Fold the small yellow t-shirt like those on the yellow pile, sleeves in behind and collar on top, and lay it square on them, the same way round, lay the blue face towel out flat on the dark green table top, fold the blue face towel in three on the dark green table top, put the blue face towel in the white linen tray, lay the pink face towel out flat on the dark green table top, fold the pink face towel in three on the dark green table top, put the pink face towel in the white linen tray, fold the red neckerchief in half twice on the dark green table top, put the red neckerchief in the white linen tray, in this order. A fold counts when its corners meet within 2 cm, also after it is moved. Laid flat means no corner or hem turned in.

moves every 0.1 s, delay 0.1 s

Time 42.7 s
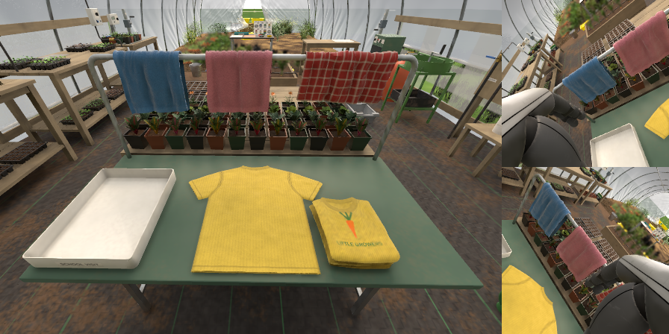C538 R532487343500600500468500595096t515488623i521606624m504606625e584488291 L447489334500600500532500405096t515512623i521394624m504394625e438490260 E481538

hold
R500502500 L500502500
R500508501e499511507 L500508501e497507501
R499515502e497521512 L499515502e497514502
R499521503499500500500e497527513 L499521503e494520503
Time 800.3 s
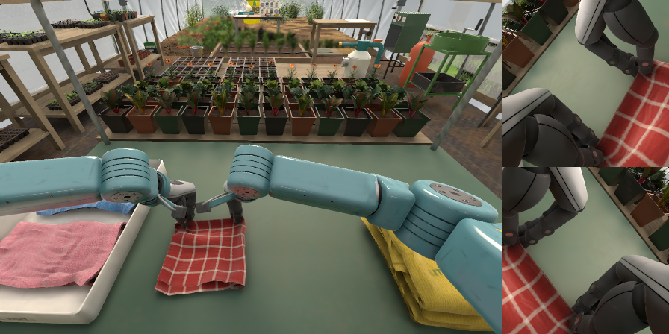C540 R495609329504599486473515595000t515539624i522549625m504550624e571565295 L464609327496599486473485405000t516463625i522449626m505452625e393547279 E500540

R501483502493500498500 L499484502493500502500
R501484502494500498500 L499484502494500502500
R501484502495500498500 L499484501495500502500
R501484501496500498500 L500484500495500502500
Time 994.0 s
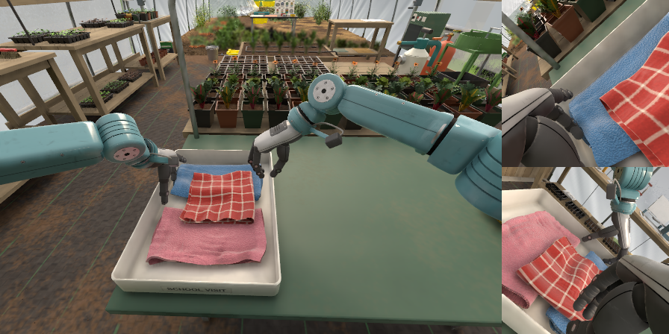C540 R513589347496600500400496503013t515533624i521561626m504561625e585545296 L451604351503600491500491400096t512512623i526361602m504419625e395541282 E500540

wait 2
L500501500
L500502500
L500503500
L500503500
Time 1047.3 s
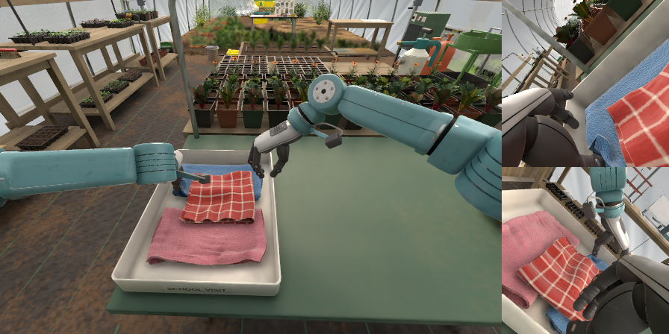C540 R513589347496600500400496503013t515533624i521561626m504561625e585545296 L453604354485598515520518404075t515470624i526361603m504398626e402545287 E500540

L500504501494500499500
L500504502494500498500
L500504501495500498500
L499505501495500499500
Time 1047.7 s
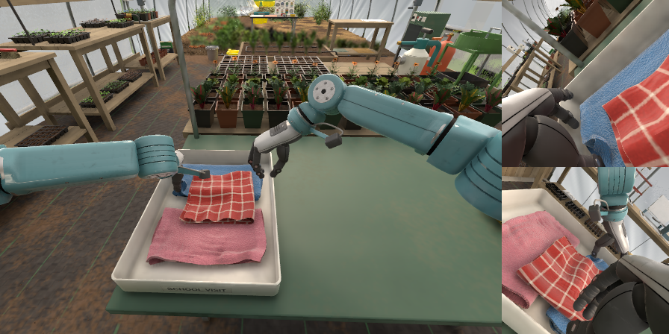C540 R513589347496600500400496503013t515533624i521561626m504561625e585545296 L453606355487599507521509403075t515470624i526361603m504398626e403545287 E500540

L499504501496500500500
L500502500497500500500
L500501500
hold
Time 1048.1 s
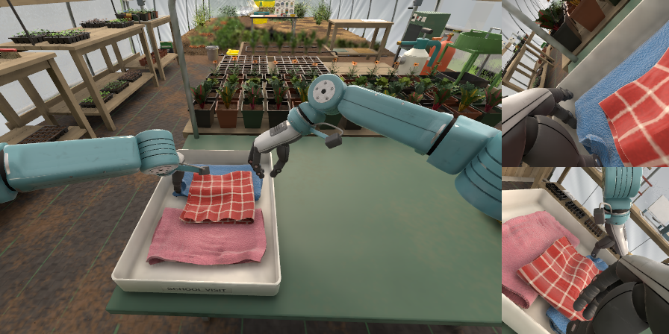C540 R513589347496600500400496503013t515533624i521561626m504561625e585545296 L452607355488599501521503402075t515469624i526361603m504398626e404546288 E500540

hold
L500501500
L500502500499500499500e501497501
hold
L500502500498500500500
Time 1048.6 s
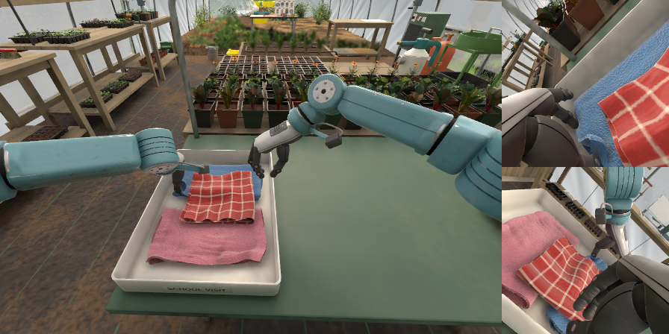C540 R513589347496600500400496503013t515533624i521561626m504561625e585545296 L453607355489599500521502402075t515469624i526361603m504398626e404545288 E500540

L499502500498500500500
L499502501
L499502501499500499500
L500502500
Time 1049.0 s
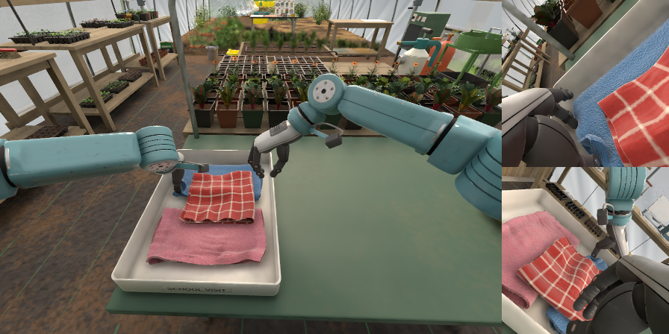C540 R513589347496600500400496503013t515533624i521561626m504561625e585545296 L453607355489599498521500402075t515469624i526361603m504398626e405544288 E500540

hold
hold
Lt499512500
hold
hold
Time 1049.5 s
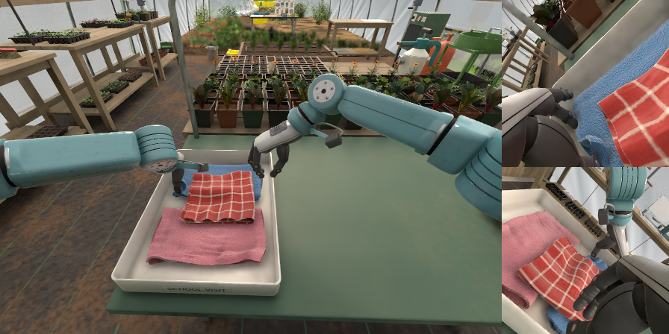C540 R513589347496600500400496503013t515533624i521561626m504561625e585545296 L453607355490599497521499402078t514473624i526361603m504398626e405545288 E500540

hold
hold
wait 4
L500502499502500501500
L500501499504500501500
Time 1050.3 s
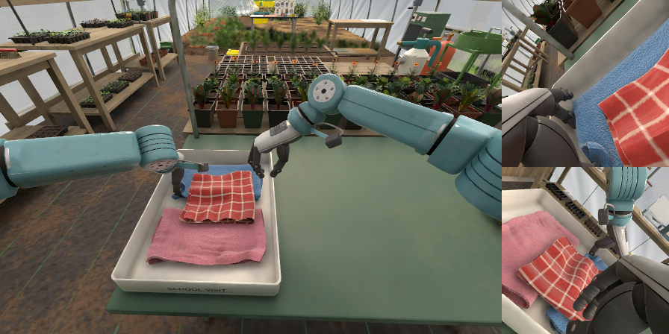C540 R513589347496600500400496503013t515533624i521561626m504561625e585545296 L453607355490599497521499402084t513479624i526361603m504398626e405545288 E500540

L499500498506499502500
L499500498507500502500
L500500498507501501500
L500500498507502501500
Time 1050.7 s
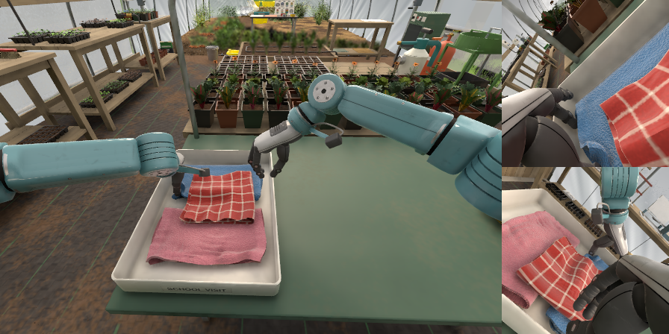C540 R513589347496600500400496503013t515533624i521561626m504561625e585545296 L452607355487599505521507402085t514479624i526361603m504398626e404545288 E500540

L500501498507504500500
L501501499507506500500
L501501499505506499500
L500501499504507499500
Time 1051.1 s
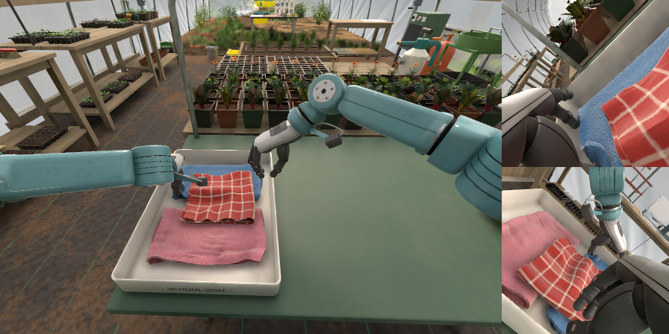C540 R513589347496600500400496503013t515533624i521561626m504561625e585545296 L453606354488598516515517403085t513480624i526361603m504398626e401546286 E500540

L500501499502508499500
L500502499501508498500
L501502500501507498500
L500502500500507499500
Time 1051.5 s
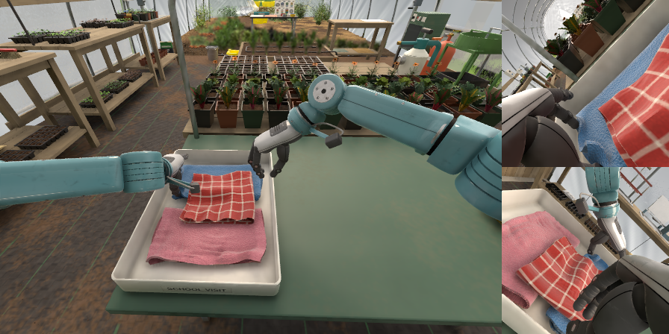C540 R513589347496600500400496503013t515533624i521561626m504561625e585545296 L454606354492598520505520402085t513480624i526361603m504398626e397546283 E500540

L500502500500506499500
L500502500500504499500e496497497
hold
hold
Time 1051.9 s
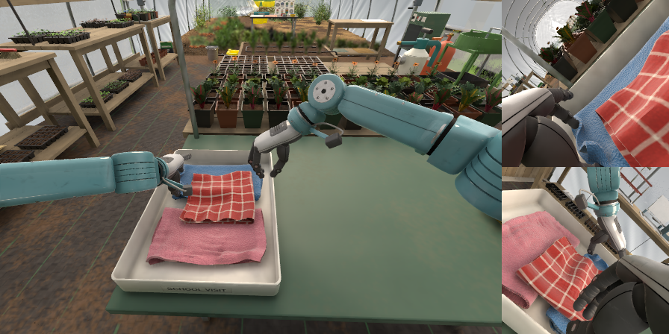C540 R513589347496600500400496503013t515533624i521561626m504561625e585545296 L454606354495598520497520402085t513480624i526361603m504398626e395546282 E500540

hold
L499502500501498500500
L499502500501496501500
L498502500501493501500
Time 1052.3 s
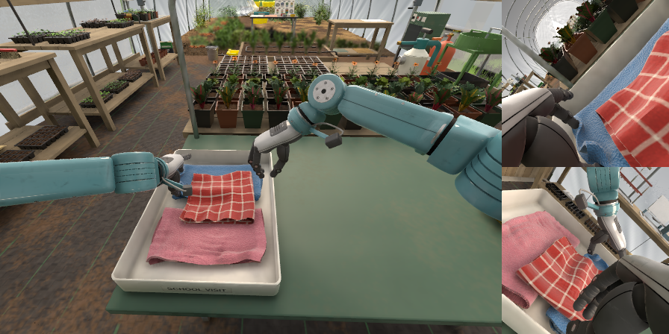C540 R513589347496600500400496503013t515533624i521561626m504561625e585545296 L454606354495598521499521402085t514480624i526361603m504398626e395546282 E500540

L498502501501491501500
L498502500501490502500
L498502500502491502500
L499502500504493502500
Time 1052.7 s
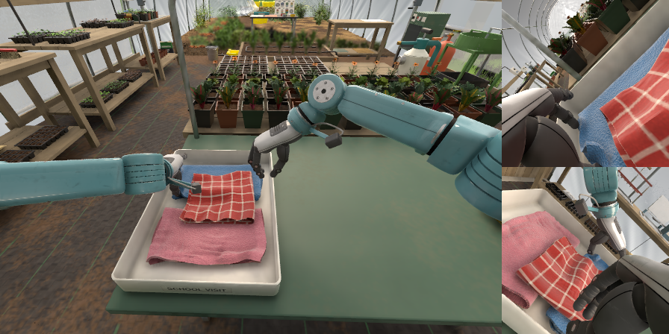C540 R513589347496600500400496503013t515533624i521561626m504561625e585545296 L453606354490597521511522403085t514480624i526361603m504398626e398547284 E500540

L499501499506495502500
L499501498508496502500
L499501498509498501500
L499501498508500501500
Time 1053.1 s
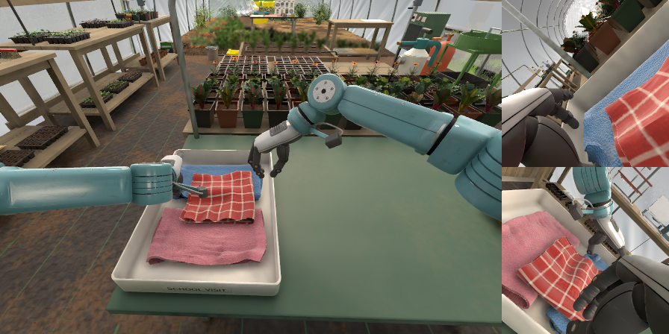C540 R513589347496600500400496503013t515533624i521561626m504561625e585545296 L453605354486595529517531406086t513480624i526361603m504398626e400548285 E500540

hold
L499502500
L500500500500500500500
hold
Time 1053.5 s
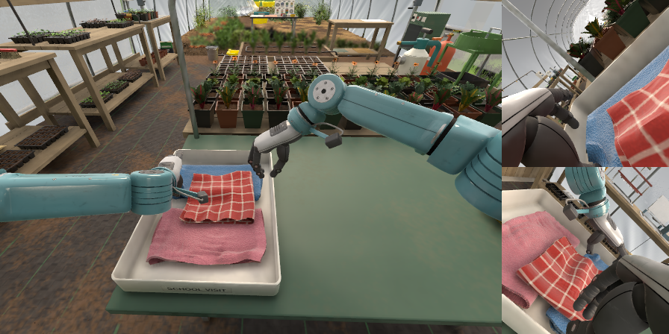C540 R513589347496600500400496503013t515533624i521561626m504561625e585545296 L453605354486593534516536408085t513480624i526361603m504398626e399550284 E500540

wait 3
Lm500502500
Lm500512500
hold
hold
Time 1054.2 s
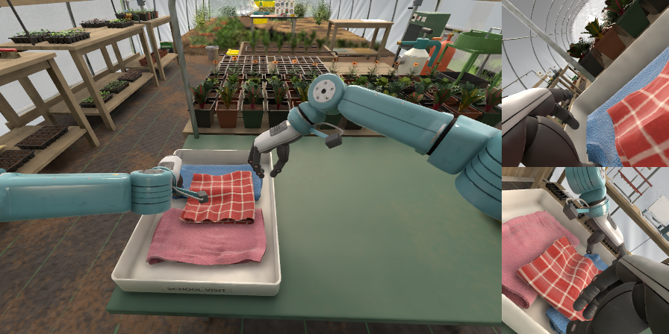C540 R513589347496600500400496503013t515533624i521561626m504561625e585545296 L453605354486593534516536408084t513480624i526361603m504401626e399549284 E500540

hold
hold
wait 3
L500501501500502500500
L501501501500505499500
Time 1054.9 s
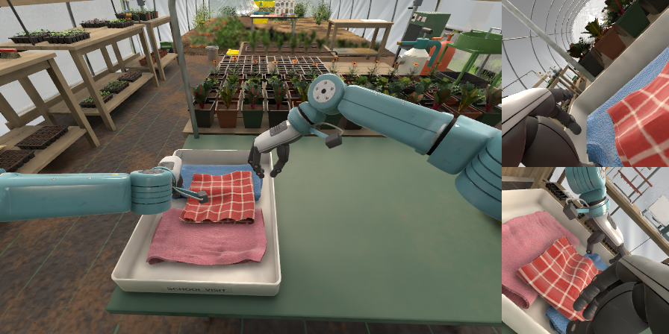C540 R513589347496600500400496503013t515533624i521561626m504561625e585545296 L453605354486593534516536408080t513480624i526361603m504409626e399549284 E500540

L501501500500507499500
L501501500499508499500
L501501501499509498500
L501502501499509498500
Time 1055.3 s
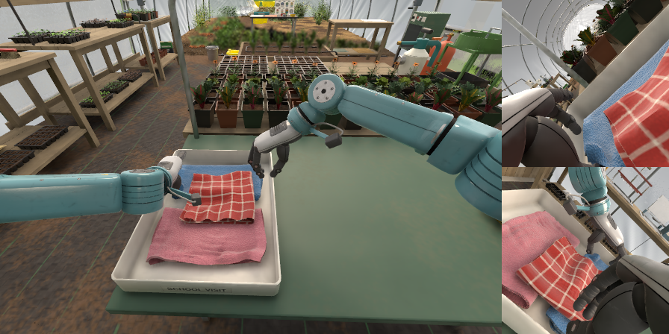C540 R513589347496600500400496503013t515533624i521561626m504561625e585545296 L454605354491594534507535406080t513480624i526361603m504409626e396549282 E500540

L500502501497508499500
L500502502494506499500
L500503502492505499500
L501503502491504499500
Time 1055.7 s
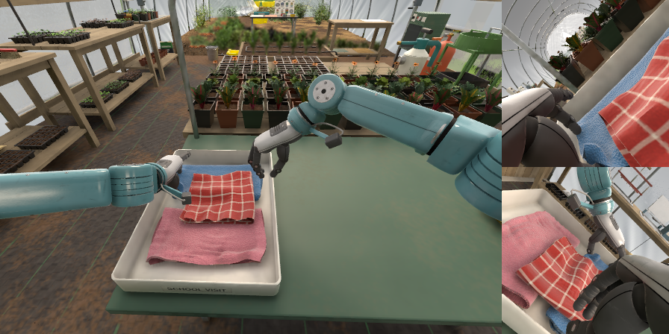C540 R513589347496600500400496503013t515533624i521561626m504561625e585545296 L454605354496596529497529404079t513480624i526361603m504409626e394548280 E500540

L500503503491503499500
L500503503491502500500e504491504
L500504502492501500500
L500503502492500500500
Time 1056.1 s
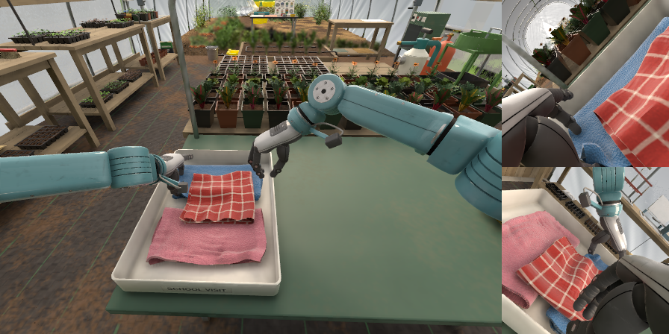C540 R513589347496600500400496503013t515533624i521561626m504561625e585545296 L454606354498599516493516401079t514480624i526361603m504409626e395544281 E500540

L500503501494500501500
L500503501496500501500
L500502500498500500500
hold
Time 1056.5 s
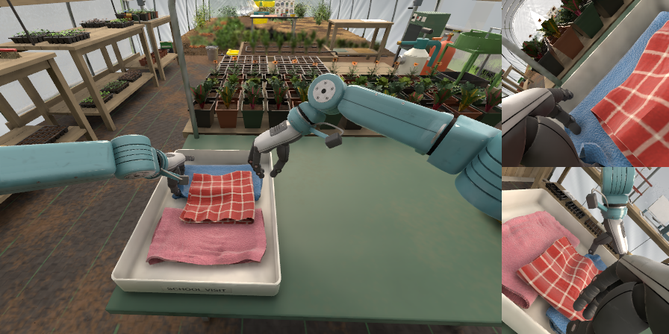C540 R513589347496600500400496503013t515533624i521561626m504561625e585545296 L454607355497600508493508401079t514479624i526361603m504410626e397543283 E500540

hold
L500502500499500500500
hold
L500502500499499500500
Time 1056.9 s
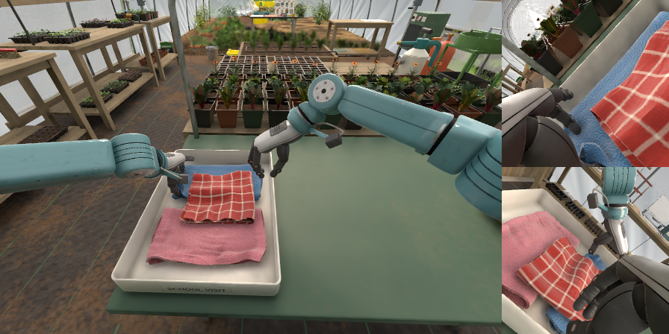C540 R513589347496600500400496503013t515533624i521561626m504561625e585545296 L454607355497600507493507400079t514479624i526361603m504409626e397543283 E500540

L500502500499499501500
L500502500498500501500
hold
L500502500499500500500
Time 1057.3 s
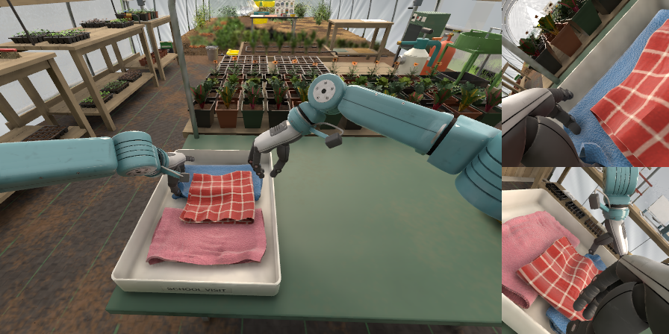C540 R513589347496600500400496503013t515533624i521561626m504561625e585545296 L454607355496600505493505400079t514479624i526361603m504409625e398542284 E500540

hold
hold
Lm500486500
hold
hold
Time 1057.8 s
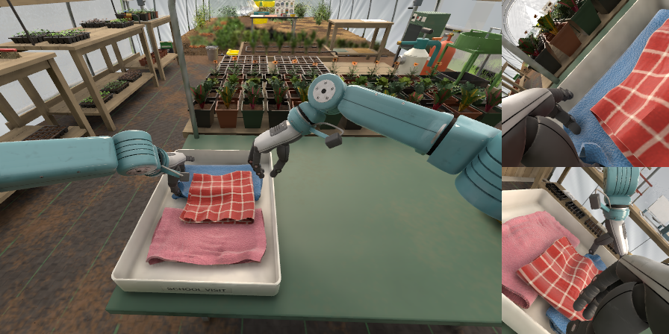C540 R513589347496600500400496503013t515533624i521561626m504561625e585545296 L454607355496600505493504400080t514479624i526361603m504407626e398542284 E500540

hold
hold
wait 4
Lm500490499
hold
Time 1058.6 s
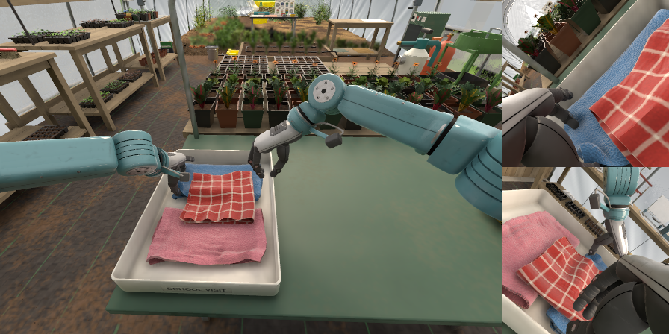C540 R513589347496600500400496503013t515533624i521561626m504561625e585545296 L454607355496600504493504400084t514479624i526361603m504398626e398542284 E500540

hold
hold
hold
hold
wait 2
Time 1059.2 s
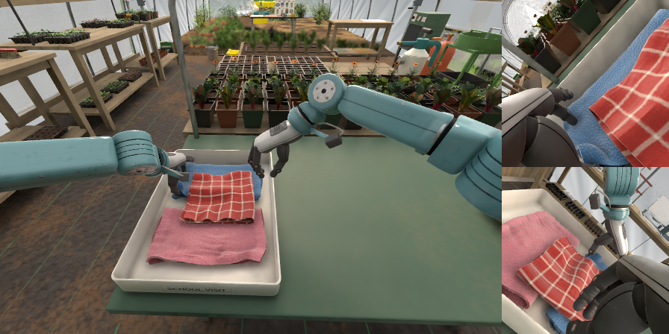C540 R513589347496600500400496503013t515533624i521561626m504561625e585545296 L454607355496600504493504400088t514479624i526361603m504390625e398542284 E500540

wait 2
L500502501499500500500
L500501501497500500500
L500500501496500500500
L500499501496500500500
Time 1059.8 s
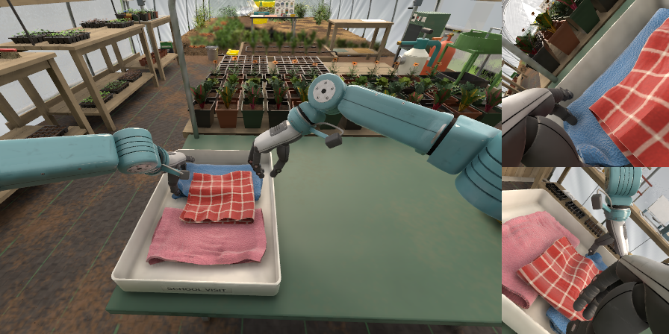C540 R513589347496600500400496503013t515533624i521561626m504561625e585545296 L454607355496600502493501400089t514480624i526361603m504390625e398542284 E500540

L500499501496500500500
L500499501495499500500
L500498501495500500500
L500498501496500500500
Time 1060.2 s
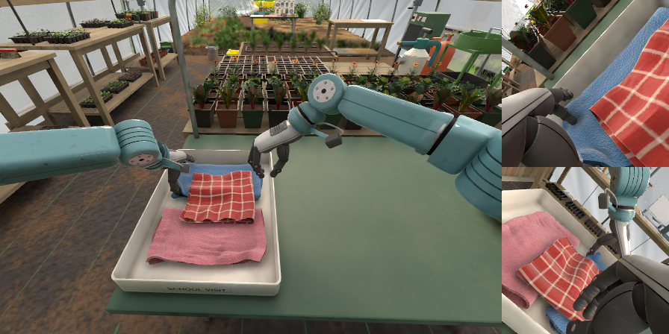C540 R513589347496600500400496503013t515533624i521561626m504561625e585545296 L454606355497600496493495400090t514481624i526361603m504389625e400541285 E500540

L500499501497500501500
L500500501498500501500
L500501501498500500500
L500501500
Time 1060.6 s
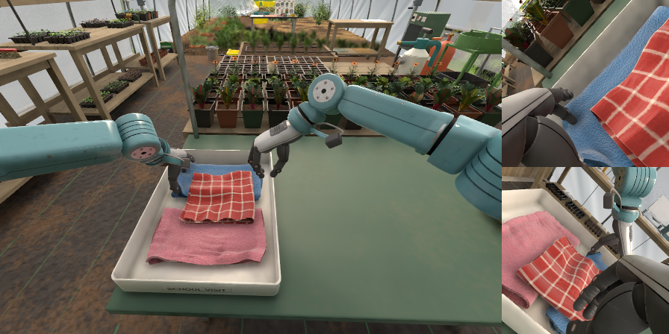C540 R513589347496600500400496503013t515533624i521561626m504561625e585545296 L454605355496600492493492401091t514481624i526361603m504389625e401540286 E500540

hold
hold
Lt497517500
Lt496518501
Lt497517500
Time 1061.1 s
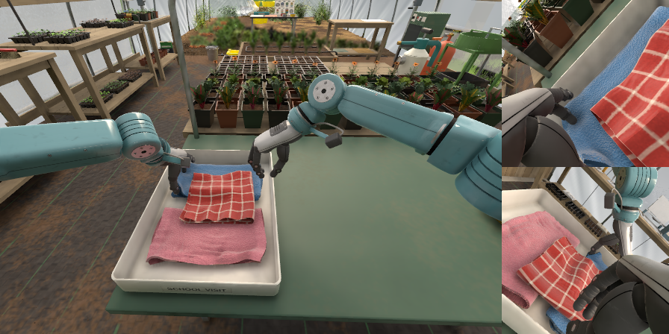C540 R513589347496600500400496503013t515533624i521561626m504561625e585545296 L454605355496600491493491401094t513484625i526361603m504389625e401540286 E500540

Lt497514499
Lt498511498
Lt499508498
Lt499505498
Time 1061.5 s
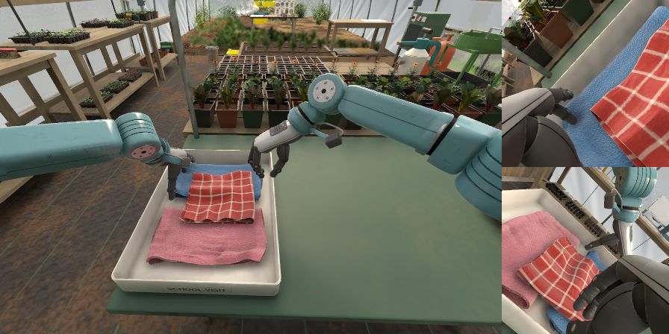C540 R513589347496600500400496503013t515533624i521561626m504561625e585545296 L454605355496600491493491401096t509506624i526361603m504389625e401540286 E500540

hold
hold
L500498500e501495500
L500495500t500500501
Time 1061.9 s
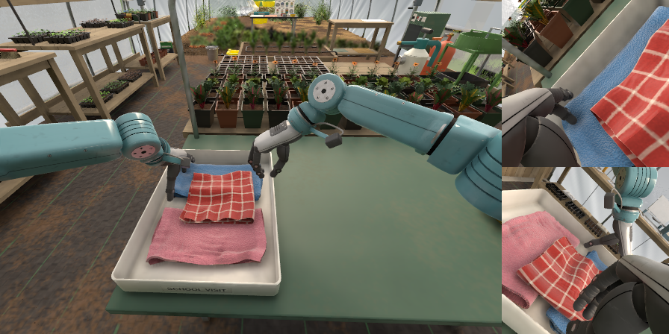C540 R513589347496600500400496503013t515533624i521561626m504561625e585545296 L454605355496600491493491401096t508510622i526361603m504389625e401540286 E500540

L500491500500500500500
L500489500501499500500t501500500
L500489499502498500500
L499492498504498500500t500501500
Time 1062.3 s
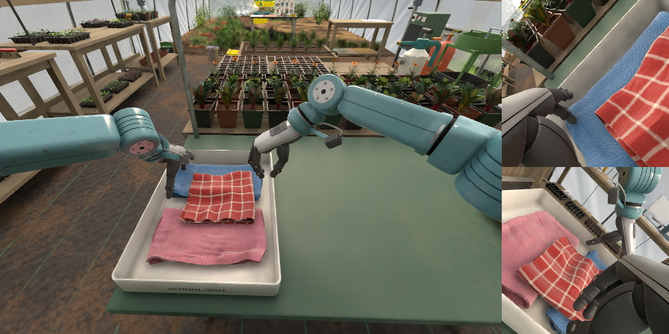C540 R514589347496600500400496503013t515533624i521561626m504561625e585545296 L454602355496600492494492401096t508510623i526361603m504388625e401538286 E500540

L499493498505498500500
L499494497505497499500
L498493496504497499500
L497494496504498500500
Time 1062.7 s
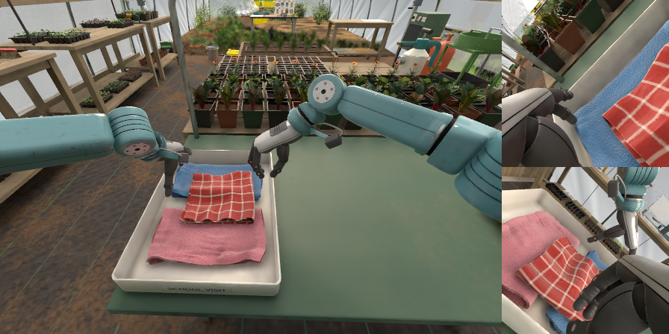C540 R513589347496600500400496503013t515533624i521561626m504561625e585545296 L454599354497600498497498400096t508511623i526361603m504388625e399537284 E500540

L498495497503498500500
L499497498502499500500
hold
hold
